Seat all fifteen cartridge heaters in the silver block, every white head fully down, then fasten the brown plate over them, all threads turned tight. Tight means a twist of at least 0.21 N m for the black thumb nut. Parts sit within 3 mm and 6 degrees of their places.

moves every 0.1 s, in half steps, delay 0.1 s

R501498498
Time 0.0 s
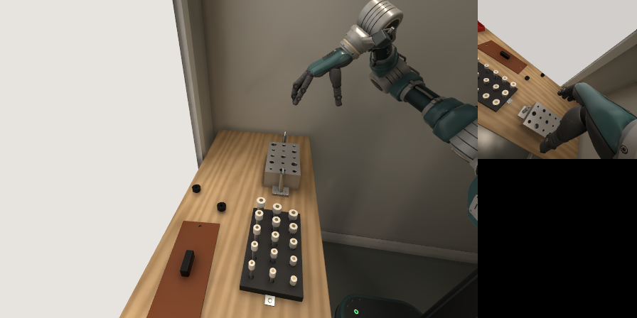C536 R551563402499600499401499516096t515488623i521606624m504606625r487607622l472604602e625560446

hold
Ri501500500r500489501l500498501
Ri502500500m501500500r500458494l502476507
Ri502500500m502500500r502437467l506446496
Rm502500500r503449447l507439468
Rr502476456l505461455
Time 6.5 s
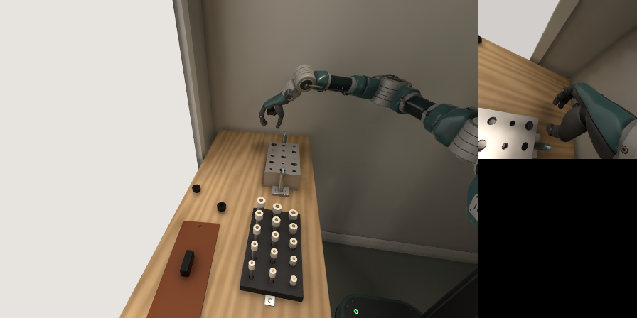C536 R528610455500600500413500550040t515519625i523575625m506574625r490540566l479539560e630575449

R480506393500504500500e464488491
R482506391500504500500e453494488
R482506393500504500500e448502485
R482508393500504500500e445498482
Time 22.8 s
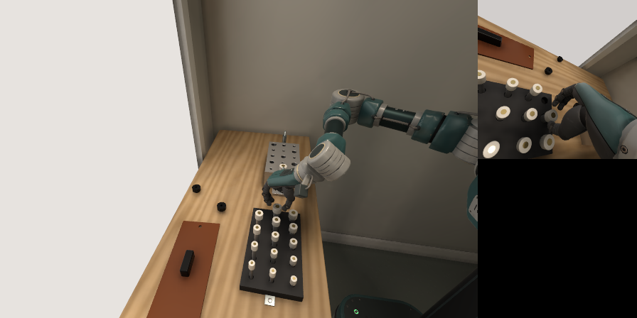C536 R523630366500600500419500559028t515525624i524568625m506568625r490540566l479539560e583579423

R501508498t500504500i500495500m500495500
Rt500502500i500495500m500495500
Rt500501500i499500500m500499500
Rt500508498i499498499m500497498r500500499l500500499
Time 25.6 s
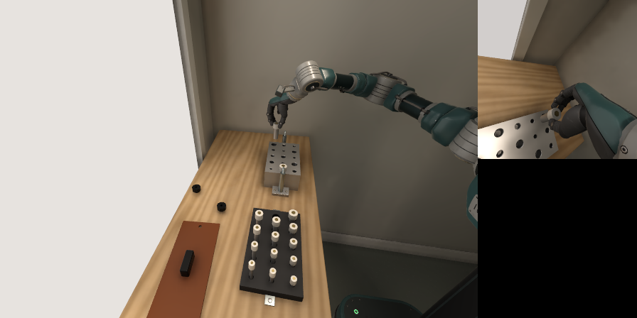C536 R532604449500600499444501583019t515529624i524563625m506564625r490542556l478542551e626573448

R503540512
R502524499
R501510498
R501502498
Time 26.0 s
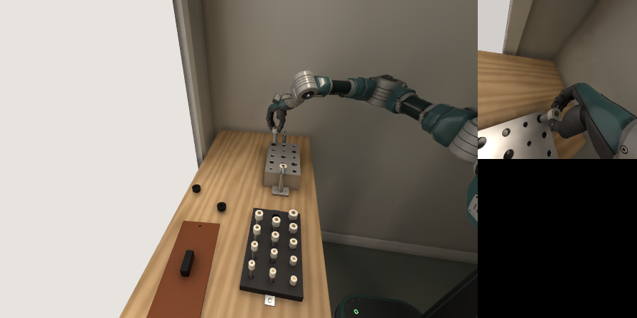C536 R532611452501600500445500584019t515529624i524563625m506564625r490542556l478542551e626575448

hold
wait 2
R501498498
R499502496
R497506497
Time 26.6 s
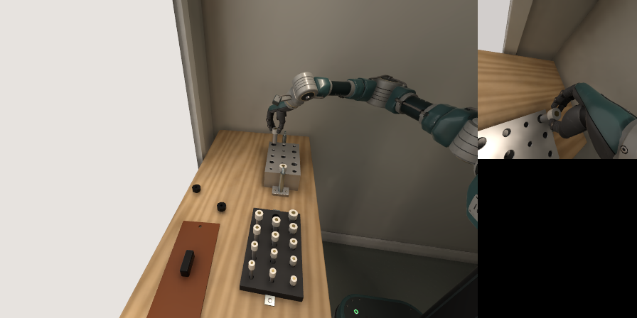C536 R532612452500600500445500584019t515529624i524563625m506564625r490542556l478542551e626575448

R499510496
R501510498
R501508498
R501508498
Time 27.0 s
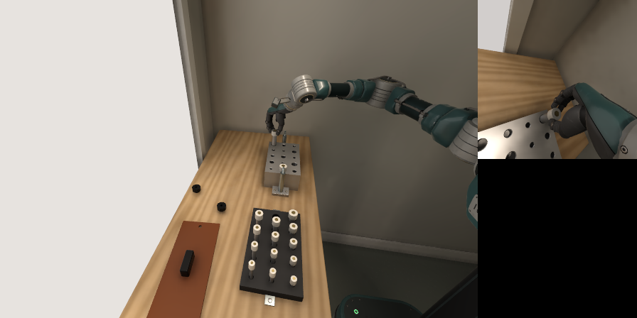C536 R532614452500600500445500584019t515529624i524563625m506564625r490542556l478542551e626576448

R503510497
R503510497
R503508497
R503508497
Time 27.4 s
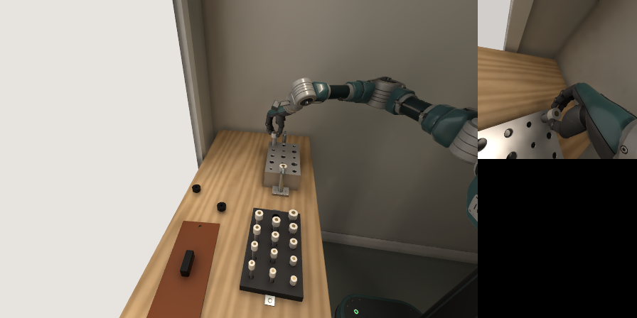C536 R532616452500600500445500584019t515529624i524563625m506564625r490542556l478542551e626576448

R501510498e502496499
R501510498
R501508498
R503508497
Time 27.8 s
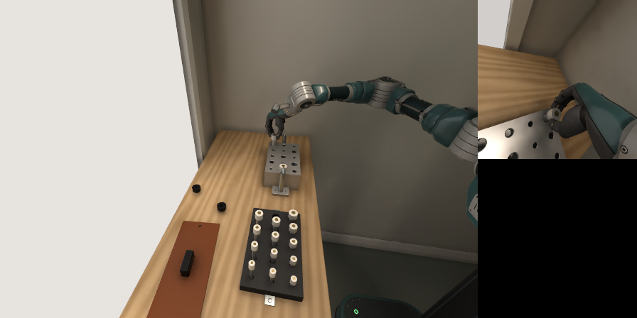C536 R532619452500600500445500584019t515529624i524563625m506564625r490542556l478542551e627576448

R503508497
R501508498
R501510498
R501510498
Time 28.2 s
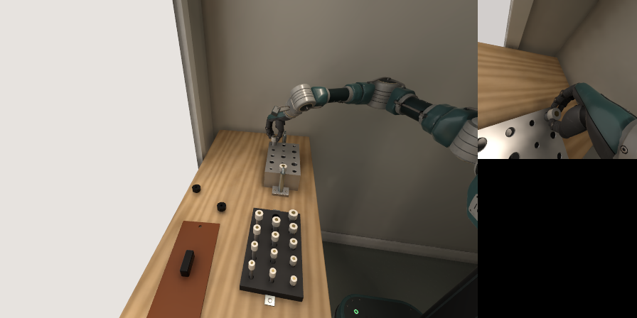C536 R532621452500600500445500584019t515529624i524563625m506564625r490542556l478542551e627577448

R501508498
R501508498
R503508497
R503510497
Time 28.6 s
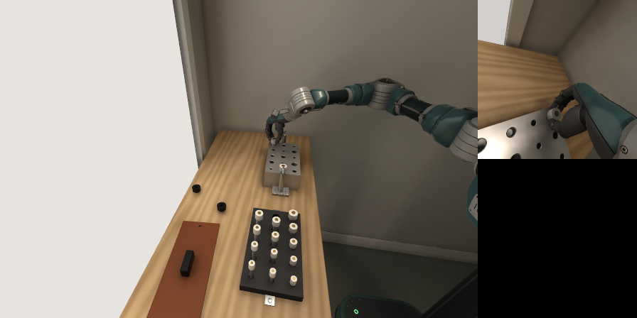C536 R532624452500600500445500584019t515529624i524563625m506564625r490542556l478542551e627577449

R501510498
R501506498
hold
hold
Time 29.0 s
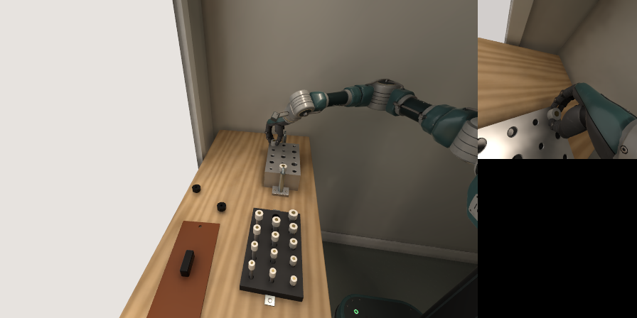C536 R532626452500600500445500584019t515529624i524563625m506564625r490542556l478542551e627578449

Rt501509498i499496499m500495499
Rt500501500i500499500m500499500
R501496498t500499500i500501500m500501500
R501494498t500499500i500502500m500502500
R501482498t500498500i500502500m500502500
R502466493t500498500i500503500m500503500
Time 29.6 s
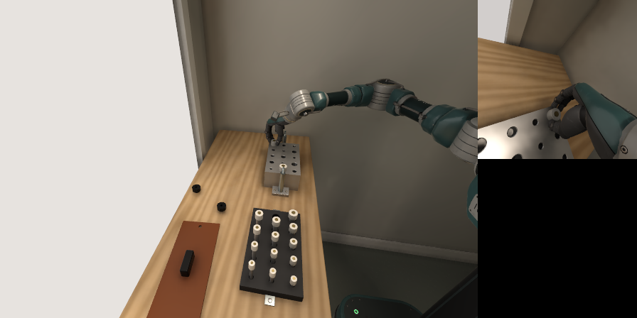C536 R532625452501600500445500584023t515527625i524565625m506566625r490542556l478542551e627578449

R503446481500496500500t500492500i500508500m500508500r500499504l500498502
R502432464500492500500i500509500l500499503
R503440435500490500500r500497504l501498506
R505460405500488500500m500502500r500499505
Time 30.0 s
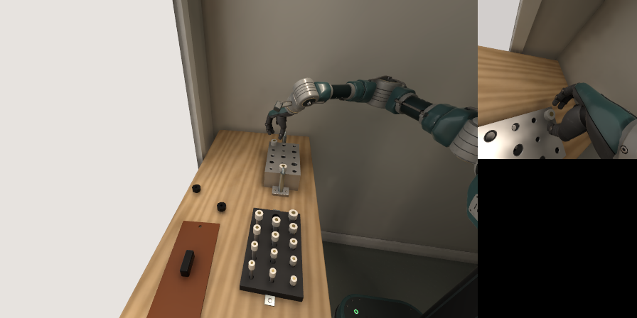C536 R532612444500600500441500581039t515520625i524574625m506574626r490540560l478540555e626575448

R505480391500490500500l500500503
R506492386500490500500r500501503l500500502e468490490
R506502386500490500500r500500502l500500502
R507504386498488501500r500500502
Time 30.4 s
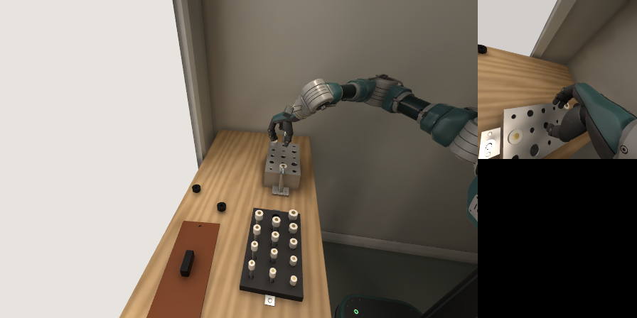C536 R533610423500600501436499577041t515519624i524575625m506574626r490540564l478540558e620573447

R507504386498488501500
R506502388499488498500
R506504386499488498500
R506506386500488500500
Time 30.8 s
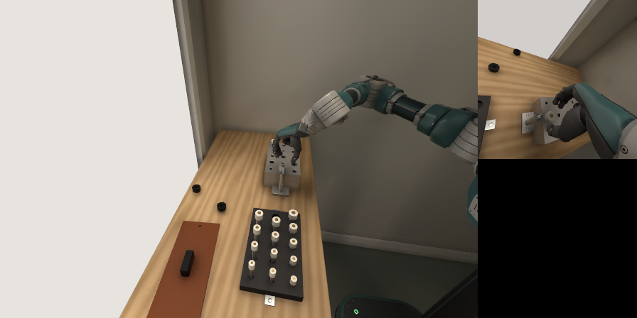C536 R534611396500600500429500570041t515519624i524575625m506575626r490540566l479540559e606572440

R506510388500490500500e434490458
R507516390500490500500e433496452
R506530396500488500500e437510451
R505546407498488501500e445518453
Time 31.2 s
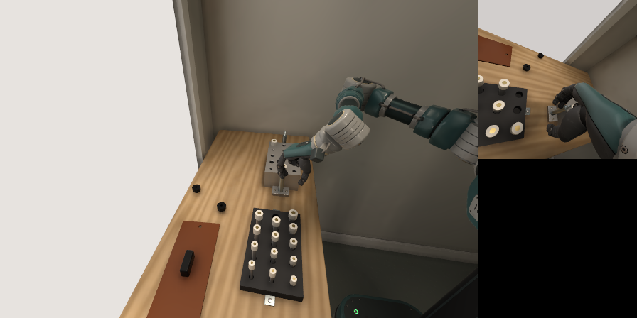C536 R535614375500600501424499565041t515519625i524575625m506575626r490540566l479540559e594571433

R505558436498490501500e467526472
R504560463500492500500
R504546484
R503530495500498500500
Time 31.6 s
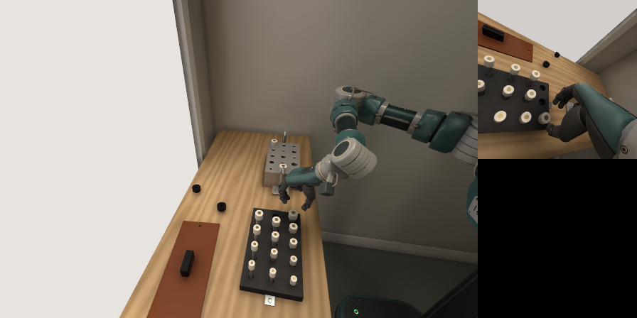C536 R535626363500600501420500559041t515519625i524575625m506575626r490540566l479540559e586576425

hold
hold
R501500498
hold
hold
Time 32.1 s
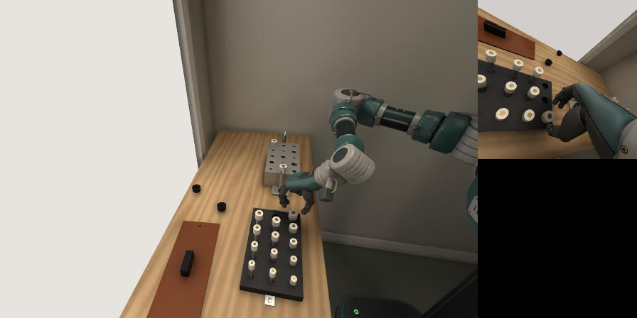C536 R535629363500600500419500559041t515519625i524575625m506575626r490540566l479540559e585578425

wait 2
R501506498t500503500i499497500m500497500
R501514498t500506500i499495500m500494500
R501524498
R499528498t500505500i500495500m500494500
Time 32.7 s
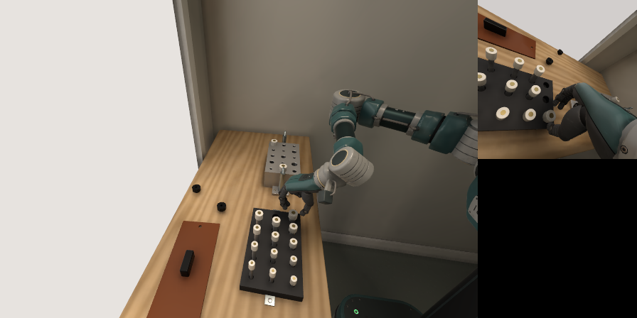C536 R535631363500600500419500559033t515522625i523571625m506570626r490540566l479540559e585579425

R499524498t500504500i500495500m500494500
R501516498t500504500i500495500m500494500
Rt500505500i500495500m500494500
Rt500501500i500495500m500499500
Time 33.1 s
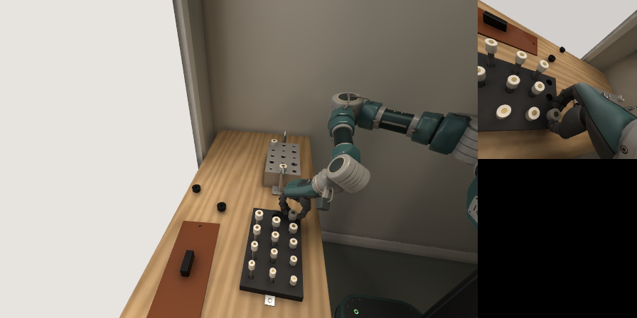C536 R535636363500600500419500559023t515527625i523565625m506564626r490540566l479540559e585582425

Ri500495500m500500499
Rt501508498i500498499m500495498
R501498498t501516496i499496498m500492497r500500497l500500498
R501494498i499496498l501500497
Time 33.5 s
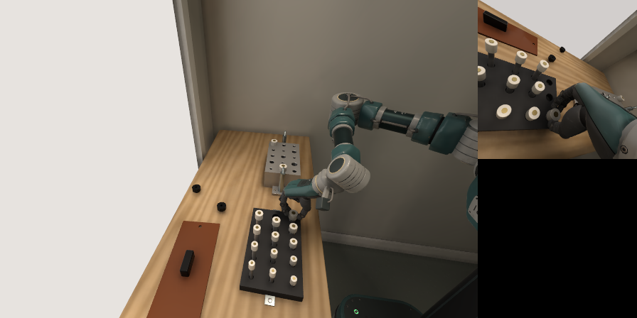C536 R535636363500600500419500559021t515527625i524563626m506563625r490540566l479540559e585582425

R501482498i499494498r500500497
R502470499m500492497r500500497l501501498
R504458505500504500500r500500497l500500498
R504448515500508500500r500500497l500500498
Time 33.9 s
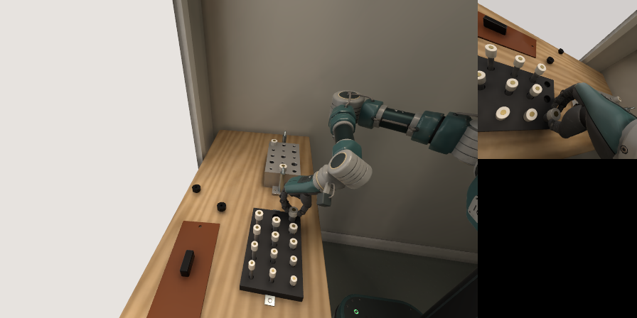C536 R535632363500600500420500559020t515528625i524563625m507563625r490540562l479540556e585580425

R510444543500512500500t501515496m499492497r500500497l500500498
R516448572500514500500t501517495i499493498m499491497l500501498
R521456590500516500500t502519494i499492498m499490496r500501498l500501498
R523464595500516500500t502520494r500501498l500501498
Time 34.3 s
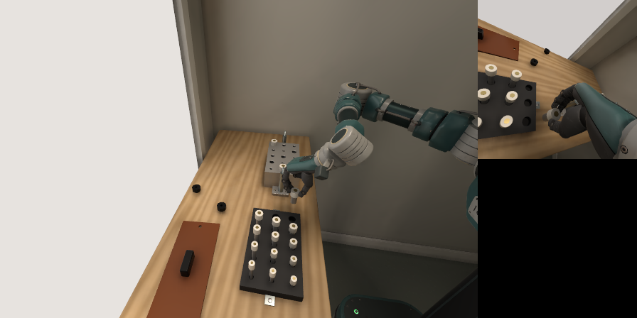C536 R538620378500600500426500568019t515529624i524563625m506563626r490540558l479541553e595574434

R521466596500516500500t502519494l500501498
R521468596502518499500i498491497r499501499
R520470594502518499500
R520472594502516499500
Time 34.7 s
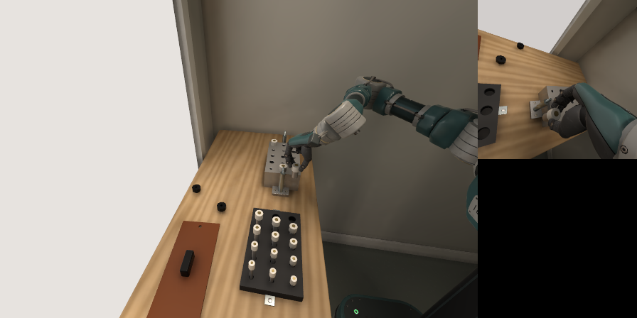C536 R542614397500600500435500576019t516529624i524563625m506563626r490541557l478542551e608573441

R520478586500514500500t501519494r500502499
R518490572500514500500
R511508547502510499500
R505524524502508499500
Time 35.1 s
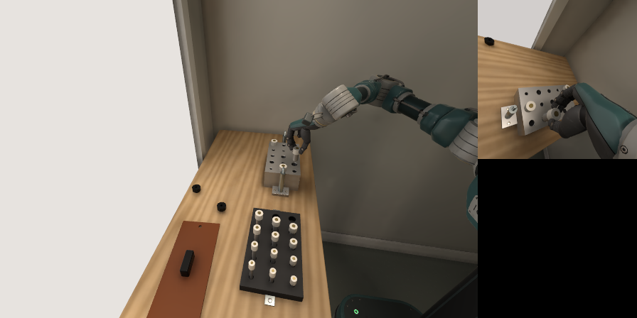C536 R546611415500600500443500582019t515529624i523563625m506563626r490543556l478542551e623574447

R503528510
R502522501
R503510497
hold
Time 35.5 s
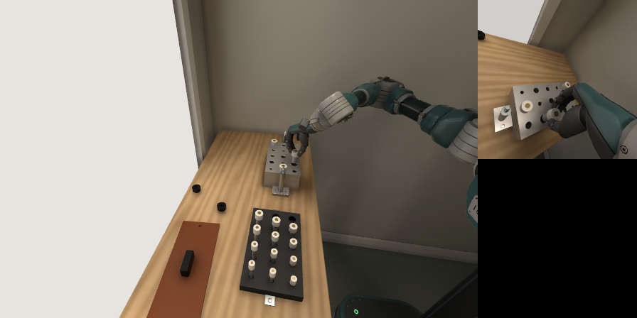C536 R546616417501600500445500584019t515529624i523563625m506563626r490543556l478542551e624575448

hold
R501498498
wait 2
R503500497
R504504499
R504508499
R503510497
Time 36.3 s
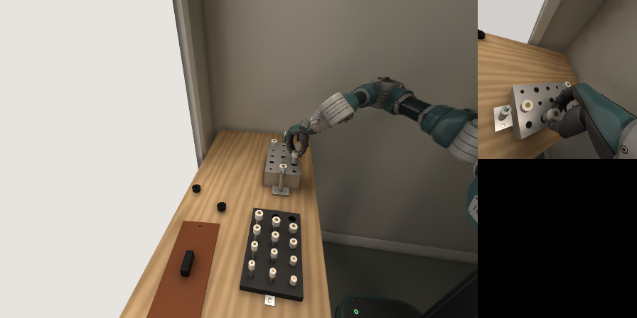C536 R546617417500600500445500584019t515529624i523563625m506563626r490543556l478542551e624576448

R503510497
R501508498e502496499
R501508498
R501508498
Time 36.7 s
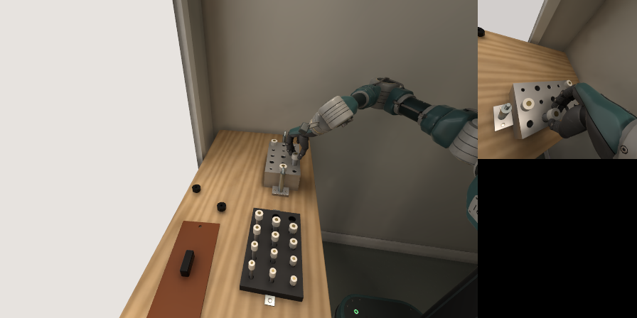C536 R546619417501600500445500584019t515529624i523563625m506563626r490543556l478542551e624576448

R503510497
R501508496
R501508496
R501510498
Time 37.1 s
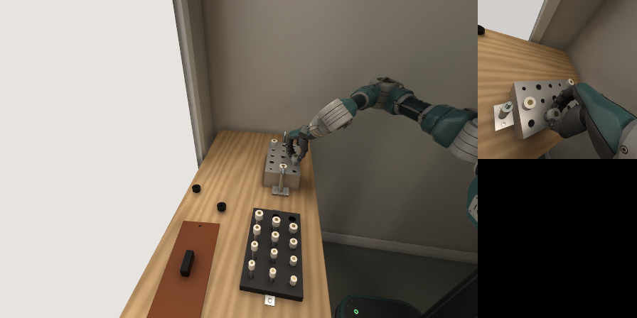C536 R546621417500600500445500584019t515529624i523563625m506563626r490543556l478542551e624576448

R503510497
R501508498
R501508498
R501508498t500518494m500489495
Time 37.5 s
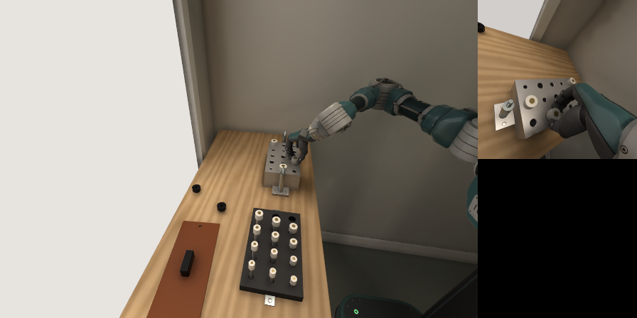C536 R546624417500600500445500584019t515529624i523563625m506563626r490543556l478542551e624577448

R501508498
R501508498
R501506498
hold
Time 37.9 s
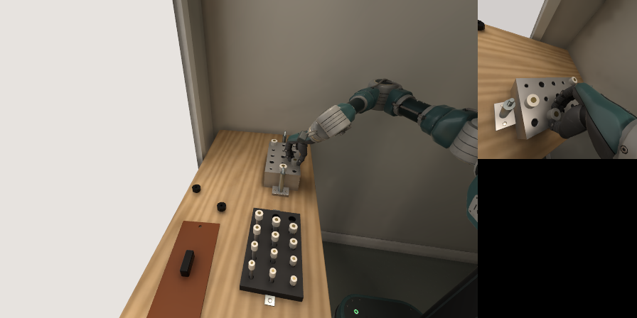C536 R546626417500600500445500584019t515528624i523563625m506562625r490543556l478542551e624578448

hold
Rt501510498i500496499m500495498
R503498497t500501500i500500501m500499500
Rt500499500i500501500m500501500
R501496498t500498500i499501500m500501500
R501486498i500502499m500502499
R501470496t500498500i500503500m500503500
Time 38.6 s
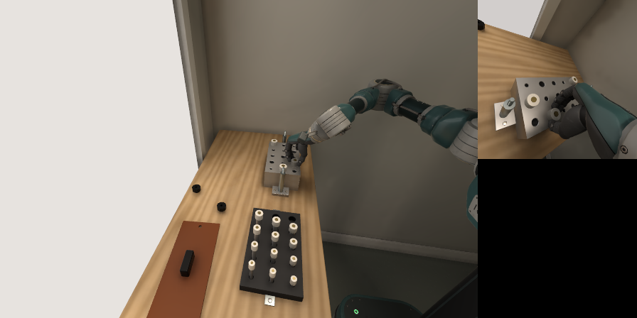C536 R546626417500600500445500584023t515526625i524564625m507564626r490543556l478542551e624578448

R497450488501496502500t500494500i500507500m500509500r500499504l501498502
R488438479500492500500t500495500m500507500l501497503
R472444454500488500500i500505500r500498507l500498505
R460458430500486500500
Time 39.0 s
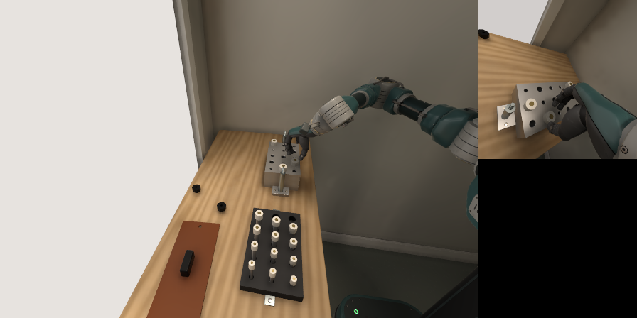C536 R545616415500600500443500582034t515522625i523570625m507571625r490542559l479540553e622575447

R450476417500486500500r500501503l500500503
R449492413500488500500r500500502e421486462
R449500413500488500500r500500502l501500502
R449504413501486502500
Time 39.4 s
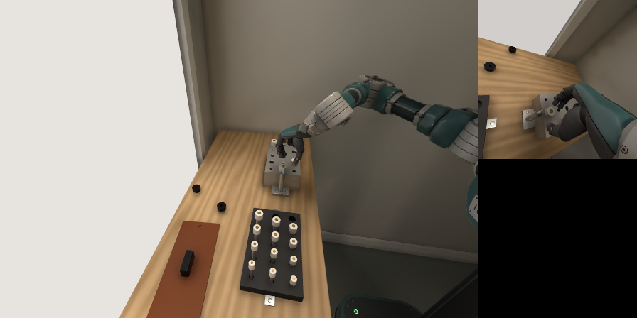C536 R535611398500600500435500576037t515521624i524573625m507572625r490542564l478539557e606572440

R448506411501486502500l500500502
R448506411500486500500r500499501
R448506411500486500500l500500501
R449506413501488502500
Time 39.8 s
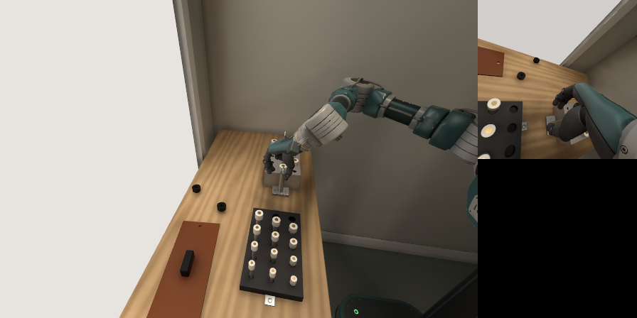C536 R521612377501600500426500568037t515520624i524573625m507572625r490540566l478539559e586571425

R452510416501490502500
R455514421500490500500
R464522437498490501500
R476528457499492502500
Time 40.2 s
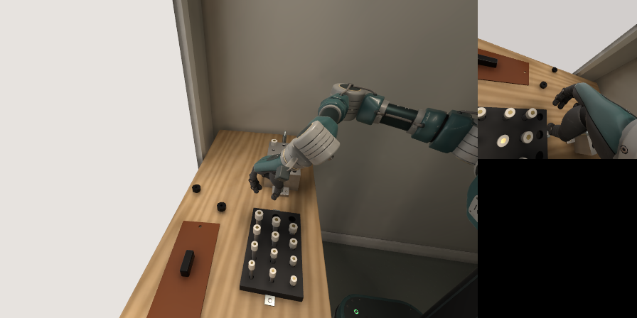C536 R512614362501600501422500562037t515520624i524573625m507572625r490540566l478539559e577571415

R490526480501496502500
R500520492
hold
hold
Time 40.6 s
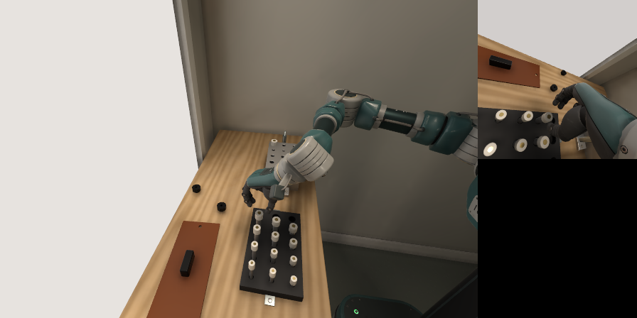C536 R508620356500600500420500560037t515520624i524573625m507572625r490540566l478539559e574574410

R501500498
hold
R501500498500498500500
hold
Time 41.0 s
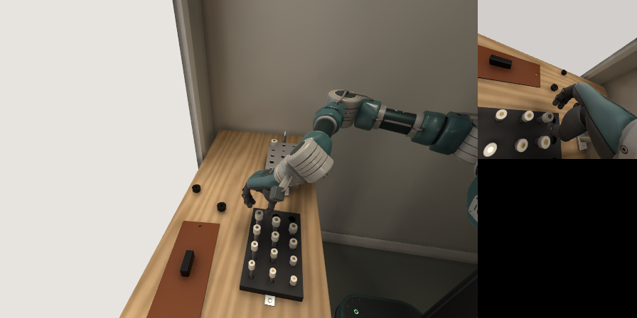C536 R508620356500600500419500559037t515520624i524573625m507572625r490540566l478539559e574574410

hold
R503504497t500503500i500498500m500498500
R503512497t500506500i500495500m500495500
R503524495
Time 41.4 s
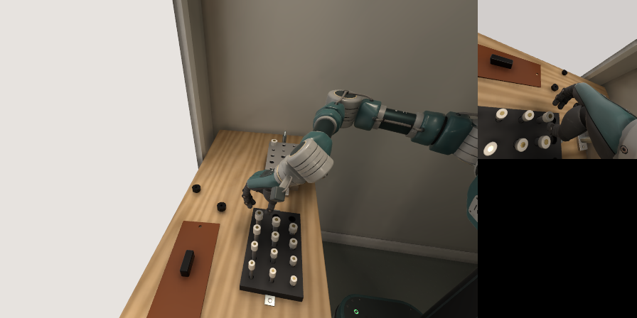C536 R508622356500600500419500559032t515523624i524571625m507570625r490540566l478539559e574575411

R503528495t500505500i500495500m500495500
R501524498t500505500i500495500m500495500
R501514498i500495500m500495500
Rt500505500i500495500m500495500
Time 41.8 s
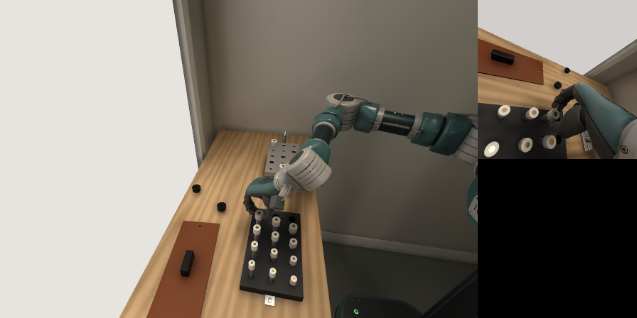C536 R508627356500600500419500559021t515528625i524565625m507565625r490540566l478539559e574577410

Rt500504500i500495500m500495500
R501500498t500499500i500497500m499500500
Rt501507498i500498499m500498499
R501498498t502514495i499496498m500495497r500500497l501500498
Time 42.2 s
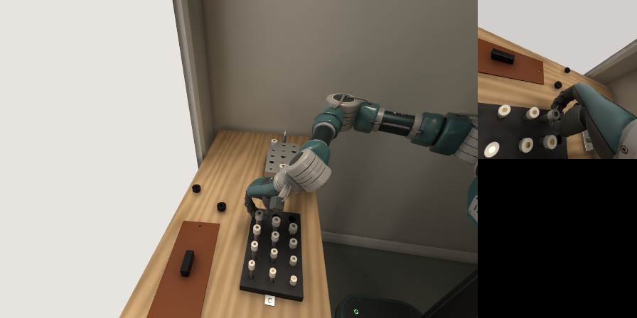C536 R508627356500600500419500559018t515529625i524561626m506562625r490540566l478539559e574577410

R501494498t502517495i499495498m500494497
R501482498t501512497r500500497l501501497
R504470499t501510497r500500497l501500497
R506456507500504500500r500500497
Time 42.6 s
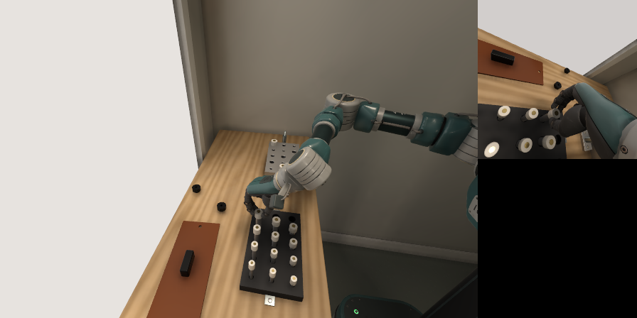C536 R508625356500600500419500559016t515532624i524562625m506562625r490540563l479539557e574576410

R508446521500508500500r500500497l500500498
R513448548500510500500t501513496i499494498r500500497l500500498
R522454577500512500500t501514496i499493498m500493498l500500498
R527464596500514500500t501516495i499492497m499492497r500501497l500501498
